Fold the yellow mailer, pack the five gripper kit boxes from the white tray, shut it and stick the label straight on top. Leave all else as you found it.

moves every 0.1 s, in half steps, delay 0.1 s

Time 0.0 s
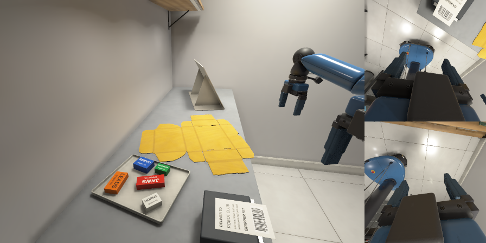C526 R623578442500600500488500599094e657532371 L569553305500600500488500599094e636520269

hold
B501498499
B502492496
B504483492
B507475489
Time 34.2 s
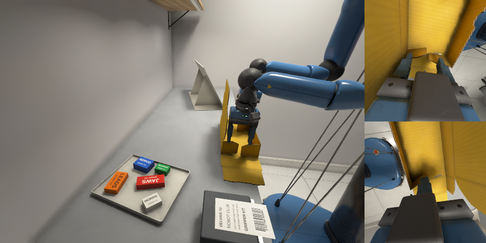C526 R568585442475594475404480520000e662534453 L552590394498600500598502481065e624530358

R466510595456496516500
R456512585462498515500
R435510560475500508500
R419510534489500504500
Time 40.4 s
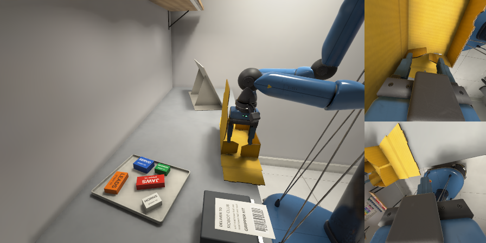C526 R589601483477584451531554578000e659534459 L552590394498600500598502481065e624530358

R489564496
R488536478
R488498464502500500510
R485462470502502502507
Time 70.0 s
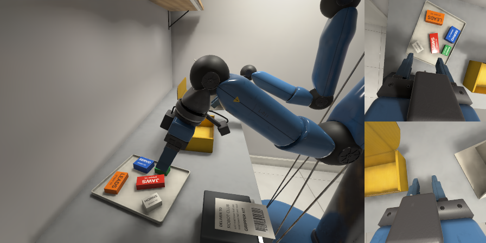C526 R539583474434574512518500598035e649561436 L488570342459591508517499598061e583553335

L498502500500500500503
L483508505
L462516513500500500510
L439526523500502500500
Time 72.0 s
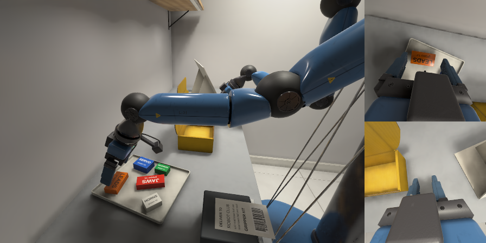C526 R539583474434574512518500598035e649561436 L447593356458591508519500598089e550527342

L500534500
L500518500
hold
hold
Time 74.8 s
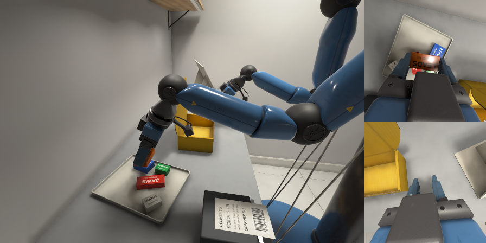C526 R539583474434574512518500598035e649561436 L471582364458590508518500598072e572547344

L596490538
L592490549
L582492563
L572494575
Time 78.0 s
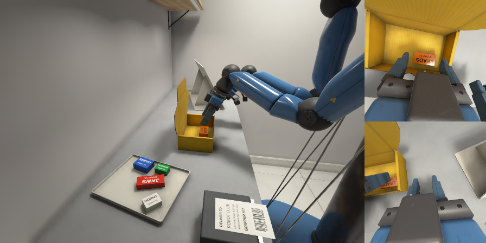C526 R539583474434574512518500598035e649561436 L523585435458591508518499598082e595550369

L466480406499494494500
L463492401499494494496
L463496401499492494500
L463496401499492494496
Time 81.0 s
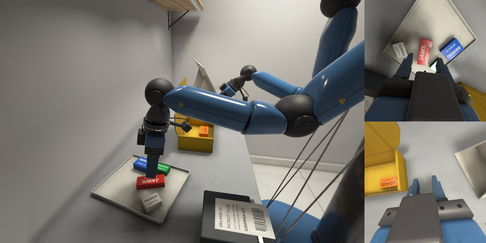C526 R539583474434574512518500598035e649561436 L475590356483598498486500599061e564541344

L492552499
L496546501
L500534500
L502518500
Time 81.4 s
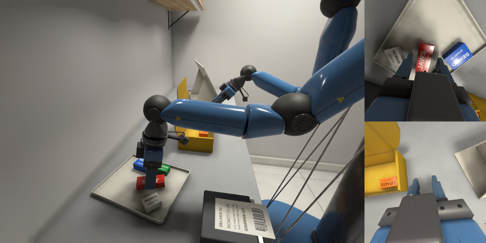C526 R539583474434574512518500598035e649561436 L473601356483599498486500599061e562540344

hold
L500500500
L500500500500502500460
L500500500500502500460
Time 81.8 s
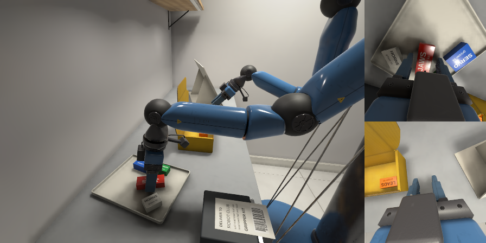C526 R539583474434574512518500598035e649561436 L474602356483598498486500599061e562540344

L500498500500500500460
hold
L500498500500500500460
L500500500500500500460
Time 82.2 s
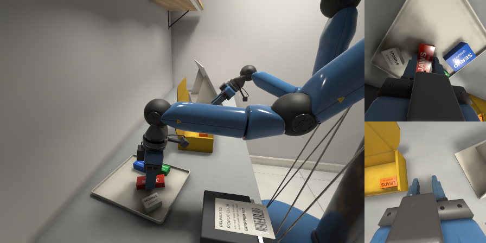C526 R539583474434574512518500598035e649561436 L473602356483598498487500599035e562540344

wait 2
L500498500
L500486500
L500468500
L502448500
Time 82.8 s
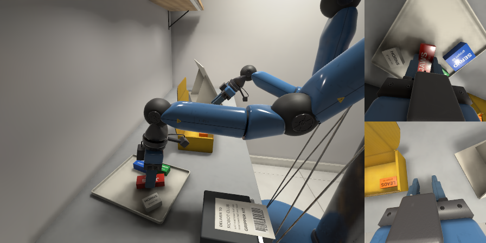C526 R539583474434574512518500598035e649561436 L473601356483598498487500599034e562540344

L502438500
L500446500
L500462500
L500480500
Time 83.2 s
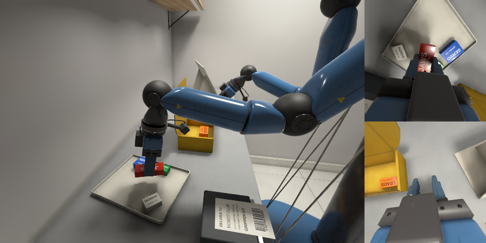C526 R539583474434574512518500598035e649561436 L474589356482598498487500599034e562539344

hold
L500498500
hold
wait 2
L518494511502490502500
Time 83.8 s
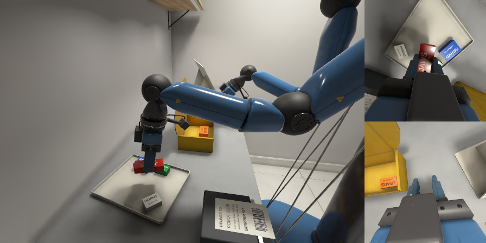C526 R539583474434574512518500598035e649561436 L474587356483598498487500599034e562539344

L539490526505480503500
L562486542505468505500
L578482554507458507500
L587480560507454507500
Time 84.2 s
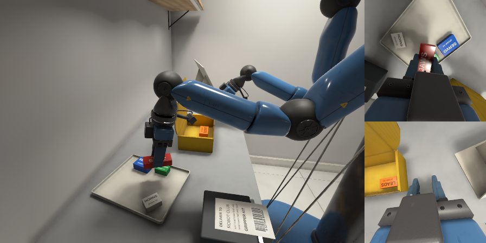C526 R539583474434574512518500598035e649561436 L481585361480598498472497596034e569545345

L586480562507454507500
L581484567510452509500
L576488574510450509500
L567492584509450507500
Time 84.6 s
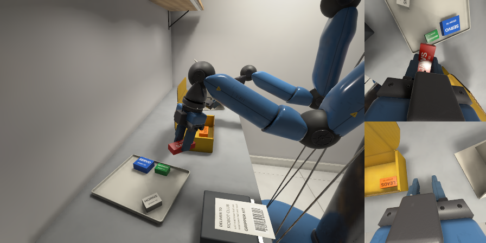C526 R539583474434574512518500598035e649561436 L500580375475597496441488580034e584552349

L556494592509450507500
L547500595510452509500
L542504600510452509500
L538506601510450509500
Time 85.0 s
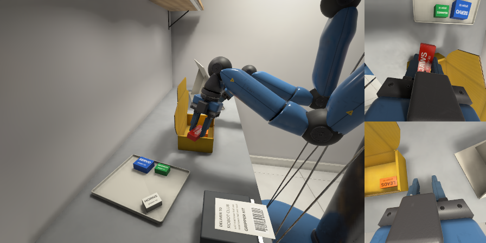C526 R539583474434574512518500598035e649561436 L513579394471595492417479551034e590553356

L532512594509454505500
L522546567502468487500
L508578537497482472500
L500578514497492470500
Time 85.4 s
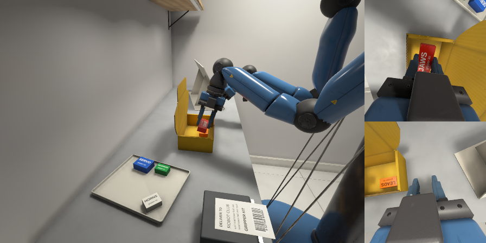C526 R540583474434574512518500598035e649561436 L520585414475596486405478521034e589549366

L498564502498498476500
L500550498499500482500
L502538498500500486510
L502520498501500494509
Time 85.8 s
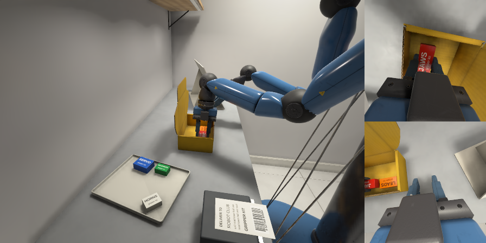C526 R539583474434574512518500598035e649561436 L521601416495598483402498518034e581544371

L500506498500500498500
L500500500
L500496500500500502500
L500478500501500508500
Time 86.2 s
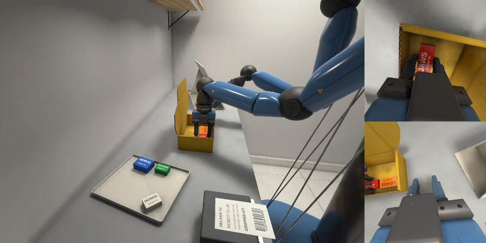C526 R539583474434574512518500598035e649561436 L521602416497598483402500518044e581543371

L500454500503500516500
L502426498505502528500
L501408492506504537504
L485424462503510530500
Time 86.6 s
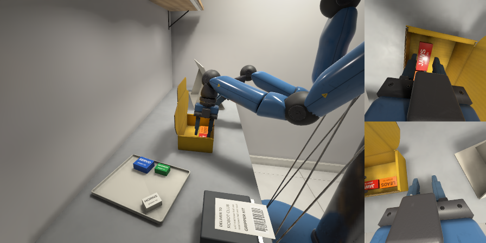C526 R539583474434574512518500598035e649561436 L520593415485598485402487518043e586547368

L467452428494520515508
L452476409490526504500
R498500500 L447488404489528496504
L447494404487528494500
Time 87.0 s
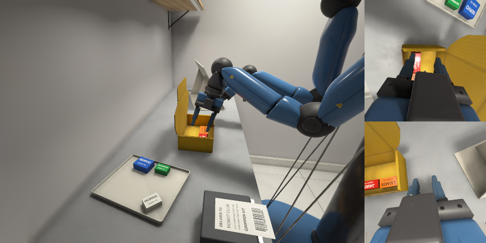C526 R540583474434574512518500598035e649561436 L514580402469594488409474531051e590552360

L449494405487528496500
L451498405489528496500
L451502405489528494503
L449508403487528494500
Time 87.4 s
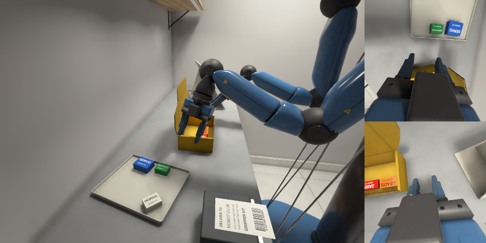C526 R539583474434574512518500598035e649561436 L503580381470594486417481552055e586552353

L447512404487528496500
L449516405489526496500
L450518407489526496500
L452520409487528496500
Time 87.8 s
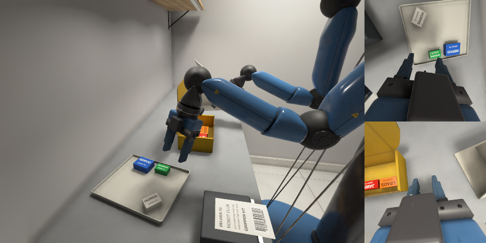C526 R539583474434574512518500598035e649561436 L491582360471594484429490570058e581551346

L454518410489526496500
L462514429491520495500
L473510450493514497500
L488504476496508501500
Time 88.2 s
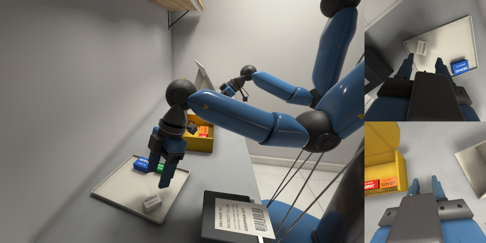C526 R539583474434574512518500598035e649561436 L481587341472594482444499583058e575549340

L497500494
hold
hold
L495516497
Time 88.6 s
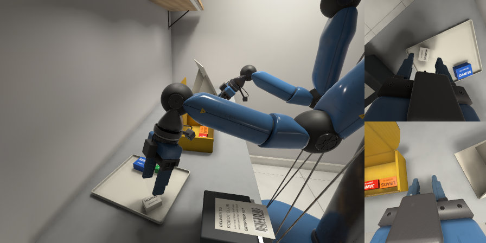C526 R539583474434574512518500598035e649561436 L479587338471594482447500585058e574548339

L491534493
L491546493500498500500
L493550495
L496546499
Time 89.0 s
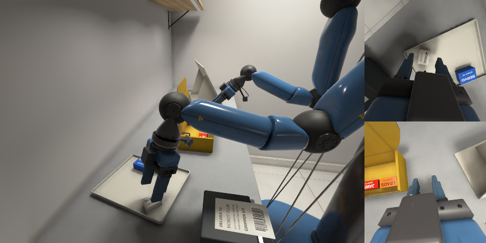C526 R539583474434574512518500598035e649561436 L477594337471594482446500584058e573548339

L498536500
L500518500
hold
hold
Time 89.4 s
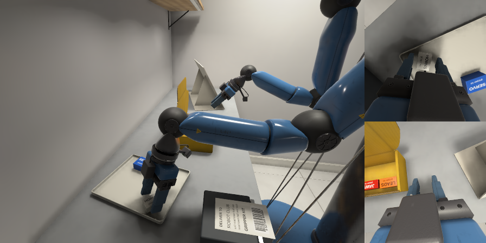C526 R539583474434574512518500598035e649561436 L477602336471594481446500584058e573548339

L502500500500500500460
L502500500500500500460
L500500500500500500460
hold
L500498502500500500460
L500498502500500500460
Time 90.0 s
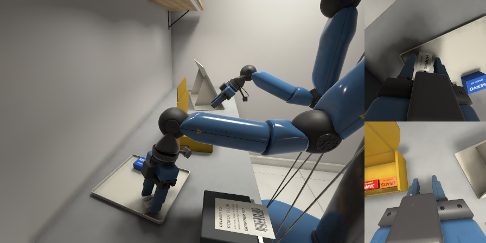C526 R539583474434574512518500598035e649561436 L477602336471594481446500584042e574548339

L500500500500500500490
L500500500500500500490
L500496500500500500490
L500484500500500500490
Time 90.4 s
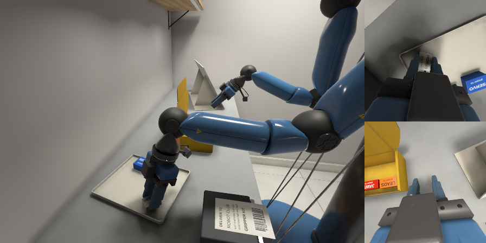C526 R539583474434574512518500598035e649561436 L477602337471594481446500584032e573548339

L500468500
L500450500
L502438500
L500444500
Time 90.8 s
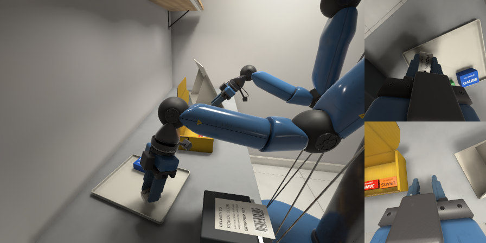C526 R539583474434574512518500598035e649561436 L477593337471594481446500584032e573548339

L500462500
L500480500
hold
hold
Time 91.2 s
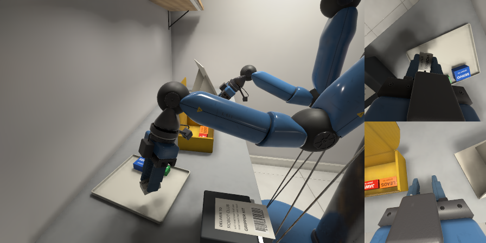C526 R539583474434574512518500598035e649561436 L477586337471594481446500584032e572547339

hold
L511496516500504500500
L525494538500508500500
L541490564500514500500
L552486580500518500500
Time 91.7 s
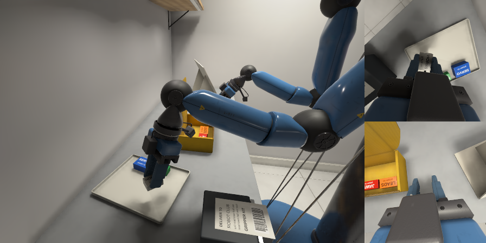C526 R539583474434574512518500598035e649561436 L479586341470594482449500586032e574548340

L558486588500518500500
L558486591500520498500
L558488591500520498500
L558488589502520500500
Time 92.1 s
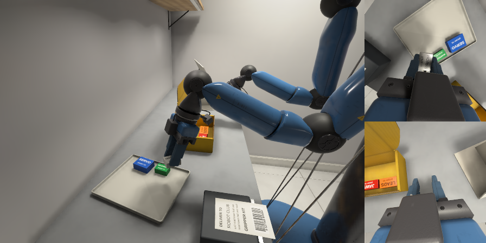C526 R539583474434574512518500598035e649561436 L492582360468594486462500592032e583553345

L554488592502520500500
L549488595500520498500
L541490598500520498500
L532492602502520500500
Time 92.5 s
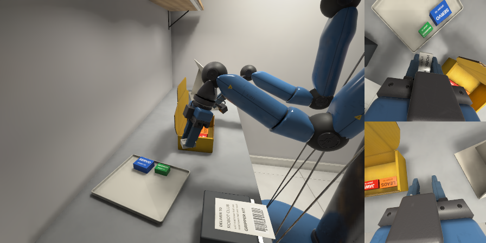C526 R539583474434574512518500598035e649561436 L504580380467594491476500597032e589554350

L522496606502520500500
L514500607500522500500
L508500608500522500500
L504500609502520500500
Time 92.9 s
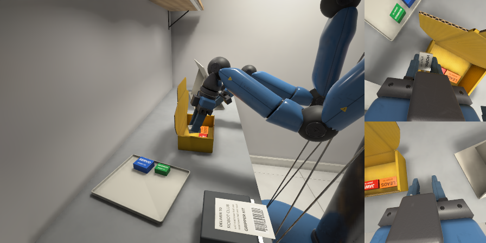C526 R539583474434574512518500598035e649561436 L510579403466594497492501600032e589552359

L503500609502520500500
L504502607500520500500
L504504607500520500500
L503512601502520500500
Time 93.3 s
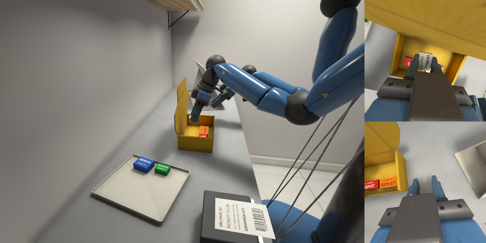C526 R539583474434574512518500598035e649561436 L511579427466594502507501600032e585545371

L500544571502514502500
L498576535502508502500
L498578513
L498564500
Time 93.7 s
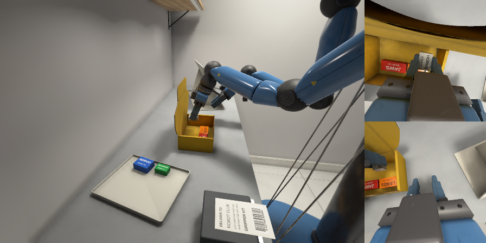C526 R539583474434574512518500598035e649561436 L511589444466594505518501598032e583540379

L499550496
L500540498500500500510
L500522500500500500509
hold
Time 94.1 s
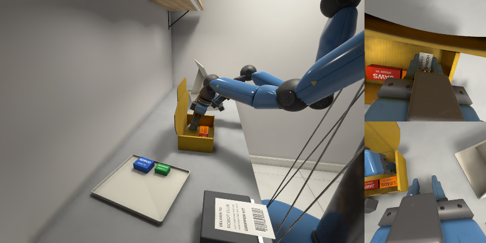C526 R539583474434574512518500598035e649561436 L511601444466594506518500598032e582539379

hold
L500496498
L500480498
L500458500
